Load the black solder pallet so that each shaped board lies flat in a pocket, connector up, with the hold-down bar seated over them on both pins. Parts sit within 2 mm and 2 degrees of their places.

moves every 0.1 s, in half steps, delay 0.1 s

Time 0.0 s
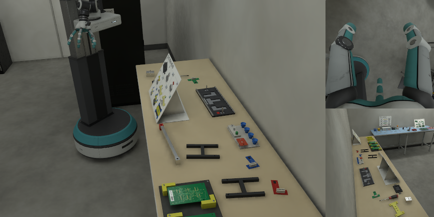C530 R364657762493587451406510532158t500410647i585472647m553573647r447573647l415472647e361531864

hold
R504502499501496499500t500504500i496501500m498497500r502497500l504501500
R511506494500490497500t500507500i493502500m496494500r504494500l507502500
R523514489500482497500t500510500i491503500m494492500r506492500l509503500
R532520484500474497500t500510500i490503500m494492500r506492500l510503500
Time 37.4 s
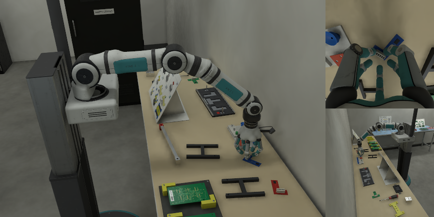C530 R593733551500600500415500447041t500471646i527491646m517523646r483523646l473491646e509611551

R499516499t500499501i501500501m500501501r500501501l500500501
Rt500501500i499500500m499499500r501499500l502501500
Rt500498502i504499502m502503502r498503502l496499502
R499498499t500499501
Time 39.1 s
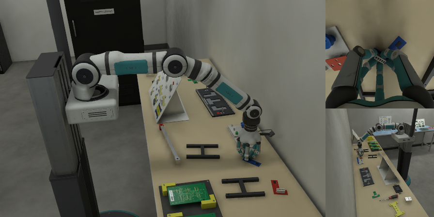C530 R593735551501600500415501447027t500476647i515495647m515521647r491512647l486496647e509614551

Ri498501499r501498499l502500499
Rt500505498i493502495m496494497r504494495l507502495
Rt500509496i487504491m493490494r508490491l513503491
Rt500511495i484505490m491487493r510488491l516505490
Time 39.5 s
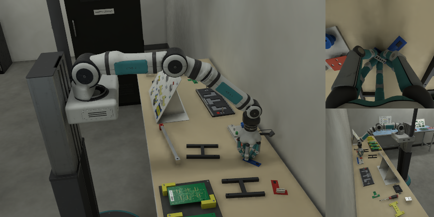C530 R593735551501600500415501447024t500477646i514496647m514520646r492510646l488497647e509614551

R497496500r509489492l514504491
R496490499
R497482497
R499474499
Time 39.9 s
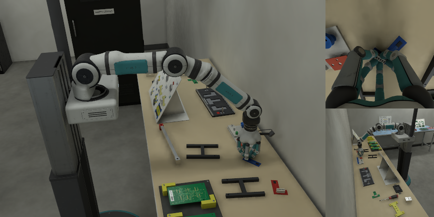C530 R593734551501600500415501447022t500478646i514496646m513519646r493509646l489497646e509612551

R497468500r508490493
R499460499
R496460499
R499472499
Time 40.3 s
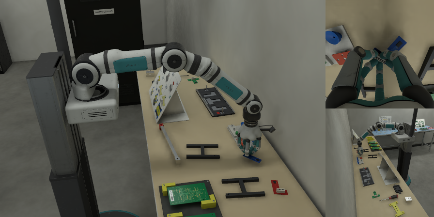C530 R593727551501600500415501447022t500478646i514496646m513519646r493509646l489497646e508605551

hold
hold
hold
R496472501500500497500
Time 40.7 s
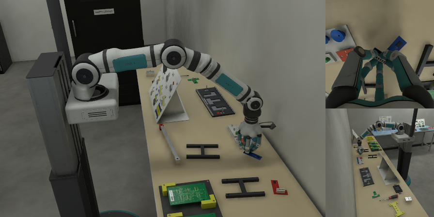C530 R593725551501600500415501447022t500478646i514496646m513519646r493509646l489497646e508605551

R493444507500498492500
R489432523500492480500t500510495m492487493r508491493l513503493
R482438538498486470500
R479444552500482463500
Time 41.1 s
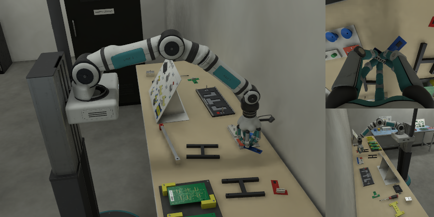C530 R592714555511599500418509443022t500478646i513496646m513519646r493509646l489497646e503586554

R478450560500480460500
R476460564501478459500
R475468565501478459500
R476474564500480458500
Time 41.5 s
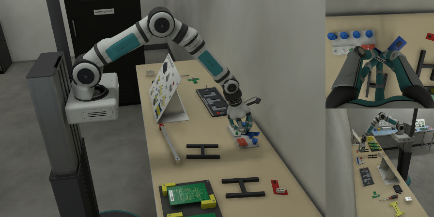C530 R588705568540592504434532432022t500478646i513496646m513519646r493509646l489497646e494570560

R478480562501480456500
R479488555501482462500
R482492550500484466500
R486496537501488470500
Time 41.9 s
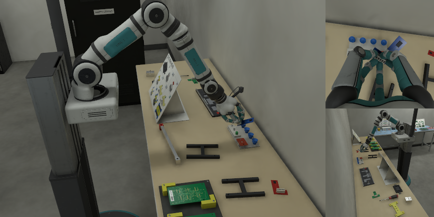C530 R585701581564576511456548424022t500478646i513496646m513519646r493509646l489497646e491566565

R489498523503492477500
R492498514503494483500
R494500509501496487500
R496500504500498489500m492487492r507492494l512503492
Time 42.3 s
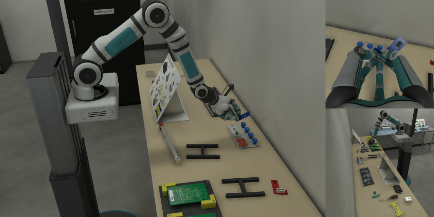C530 R583700587574565516469554422022t500478646i513496646m513519646r493509646l489497646e492568567

R497500500500498492500
hold
hold
hold
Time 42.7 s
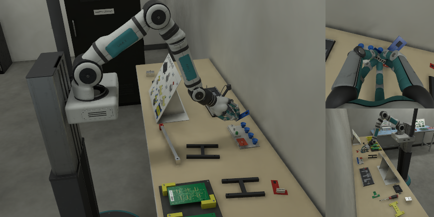C530 R583700587577562517472556422022t500478646i513496646m513519645r493509646l489497646e493569567

hold
Rt500511494m492486492l512503493
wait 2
B500503500
B501513500
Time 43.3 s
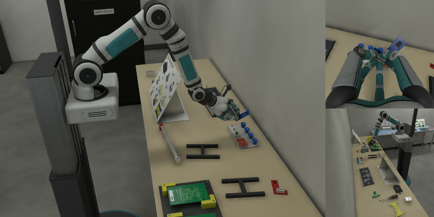C530 R583700587577562517472556422022t500479646i513496646m513519645r493509646l489497646e492569568

R499498499 B502527500
R499498504 B503540500
B503550500
B503556500
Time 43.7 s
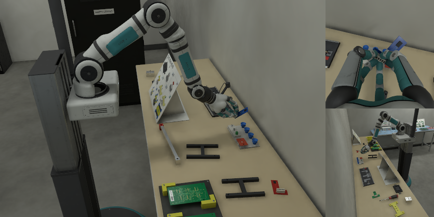C530 R583700600577562517472556422022t500479646i513496646m513519645r493509646l489497646e492569584

B503558500
Ri486504492r507492495l511503494 B504556500
B503550500
B503540500
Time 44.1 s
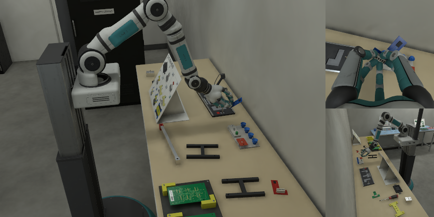C530 R581700625577562516472556422022t500479646i513496646m513519645r492510646l488497646e491569607

B502528500
B501514500
hold
hold
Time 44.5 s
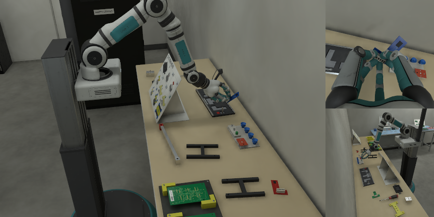C530 R581700635577562516472556422022t500479646i513496646m513519645r492509646l488497646e490569615

hold
hold
hold
hold
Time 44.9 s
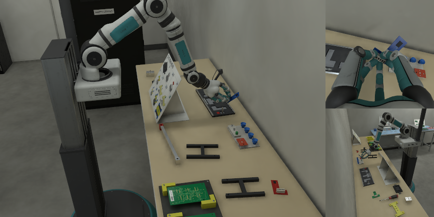C530 R581700635577562517472556422022t500479646i513496646m513519645r492509646l488497646e490569615

hold
hold
R497496506496496510500
R494496517492492520500
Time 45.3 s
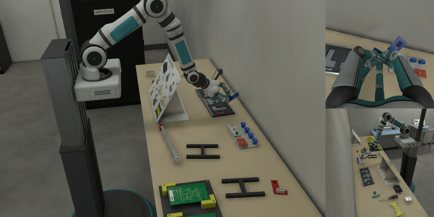C530 R581701635576562517472555421022t500479646i513496646m513519645r492509646l488497646e490569615

R490496533489490526500
R486500545486486531500
R485506558485482535500
R485514564483480537500
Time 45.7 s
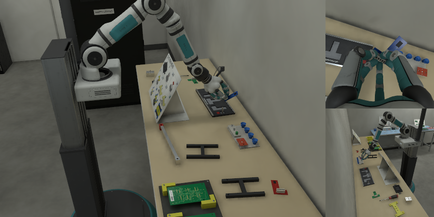C530 R579701643560578516470541414022t500479646i513496646m513519645r492509646l488497646e487566619

R482524567482478538500t500512494m492485491r507493494l511502494
R481532568482478538500
R481542568483478537500
R484546562485478535500
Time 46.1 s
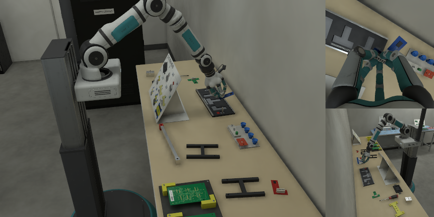C530 R575708658533593512475521405022t500479646i513496646m513519645r492510646l488497646e490575627

R485550552485482533500
R488550541486486526500
R490546527489488520500
R493540516493492516500
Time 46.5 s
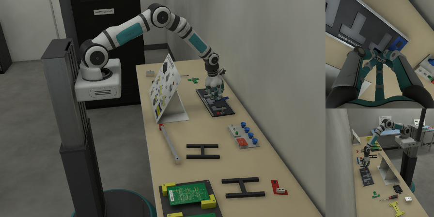C530 R571719669511599504485506401022t500479646i513496646m513519645r492510646l488497646e495591635

R497536506496496510500
R499530501497498506500
R497522500
R499516499
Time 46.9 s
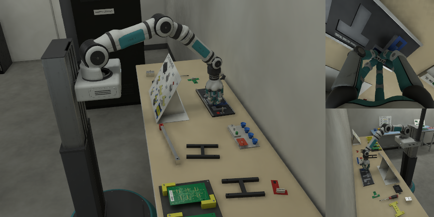C530 R571727671503600501488501401022t500479646i513496646m513519645r492510646l488497646e497600636

R499508499
hold
hold
hold
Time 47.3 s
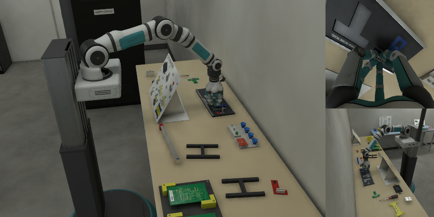C530 R571729671504600501488501401022t500479646i513496646m513519645r492510646l488497646e497601636

hold
R499498493507498510500r506493496l510503495
R500498489513498518500
R501502490511500514500
R499506496
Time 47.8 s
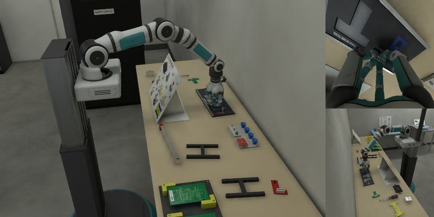C530 R571729670496600506488506401022t500479646i513496646m513519645r492510646l488497647e499605633

R496508499503500503500
R499506499503500503500
R500504497503500503500
R499502496
